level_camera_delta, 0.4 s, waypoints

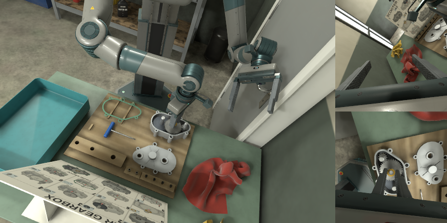R 152 678 452, 0 100 0, -62 0 -78, 24. L 375 489 413, -28 36 -89, -57 68 46, 128. Base. Camera 757, 14 79 59, 98 -18 0

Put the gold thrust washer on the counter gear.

R500510501500500500476 L500500500500500500500 B500500500
